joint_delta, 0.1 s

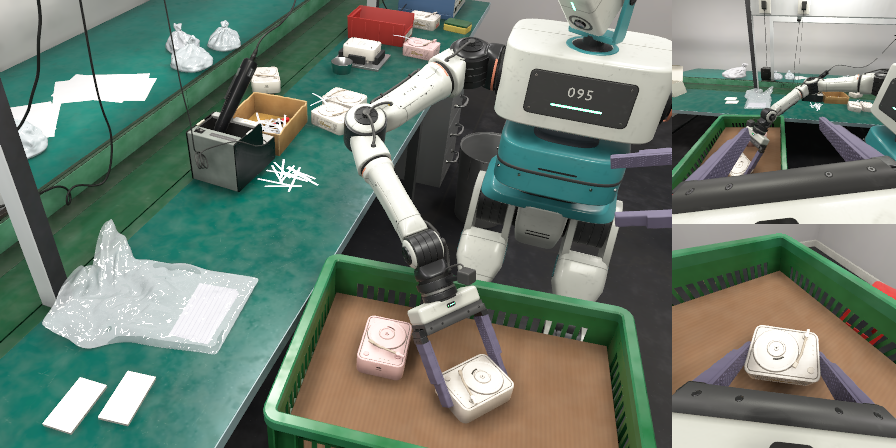R joints 76 33 -98 77 -89 28 -12, 636 -57 716, 43 56 -71, 79 -61 0, 115. L joints 44 36 -8 110 -71 84 -20, 432 90 1052, 7 -95 -29, -98 -13 17, 128. Torso joints 240. Camera 1373 -50 1603, -74 -28 -61, -37 93 2

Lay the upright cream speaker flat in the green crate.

R500500500500500500500513
